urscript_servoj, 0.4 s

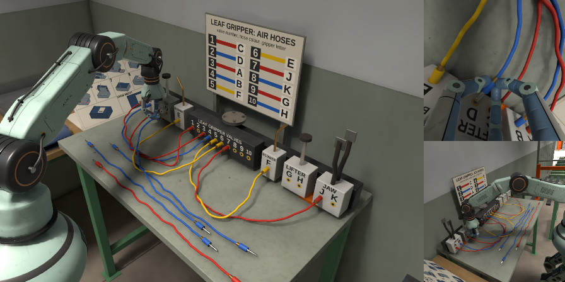R joints -26 56 55 -3 64 -70, 580 293 58, -2 -1 -100, -14 99 0, 7, tips 0 -16 146, 7 6 144, -5 7 143. Torso joints 290. Base. Camera -135 -771 752, 59 60 -54, 71 -70 0
servoj([-0.4579, 0.9700, 0.9607, -0.0562, 1.1231, -1.2286])
rq_move(243)
set_thumb([0.000, -0.016, 0.146])
set_index([0.007, 0.006, 0.144])
set_middle([-0.005, 0.007, 0.143])
set_torso([0.290])
set_base([0.000, 0.000, 0.0000])

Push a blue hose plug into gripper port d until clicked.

servoj([-0.4513, 1.0100, 0.8770, -0.0523, 1.1698, -1.2418])
rq_move(255)
set_thumb([0.000, -0.002, 0.139])
set_index([-0.005, -0.003, 0.135])
set_middle([0.004, -0.002, 0.135])
set_base([0.000, 0.000, 0.0001])
